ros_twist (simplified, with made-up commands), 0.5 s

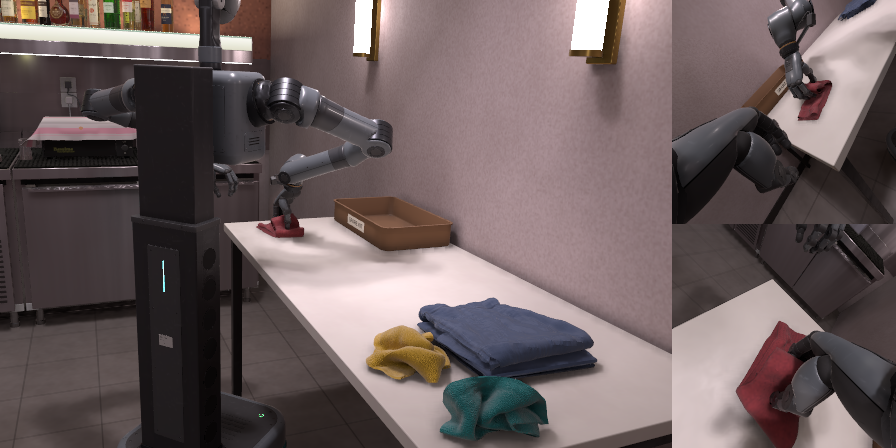R 395 -54 833, -15 -19 -97, 58 78 -24, 30, tips 16 23 124, 26 70 125, 6 70 125, -15 71 121. L 453 229 904, 6 -19 -98, -28 94 -20, 28, tips 17 -25 124, 26 -69 125, 6 -69 124, -15 -69 121. Base. Camera -1388 -1015 1367, 89 38 -25, 40 -91 4

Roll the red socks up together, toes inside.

right_twist: {linear: {x: 0.009, y: 0.010, z: -0.002}, angular: {x: 0.15, y: -0.11, z: -0.01}}
right_gripper: {position: 0.043}
right_thumb: {thumb_x: 0.000, thumb_y: -0.003, thumb_z: 0.000}
right_index: {index_x: -0.001, index_y: 0.004, index_z: 0.000}
right_middle: {middle_x: 0.000, middle_y: 0.003, middle_z: 0.000}
right_ring: {ring_x: -0.001, ring_y: 0.004, ring_z: 0.000}
left_twist: {linear: {x: 0.000, y: 0.000, z: 0.000}, angular: {x: 0.00, y: 0.00, z: 0.00}}
left_gripper: {position: 0.028}
left_thumb: {thumb_x: 0.000, thumb_y: 0.000, thumb_z: 0.000}
left_index: {index_x: 0.000, index_y: 0.000, index_z: 0.000}
left_middle: {middle_x: 0.000, middle_y: 0.000, middle_z: 0.000}
left_ring: {ring_x: 0.000, ring_y: 0.000, ring_z: 0.000}
cmd_vel: {linear: {x: 0.000, y: 0.000}, angular: {z: 0.000}}
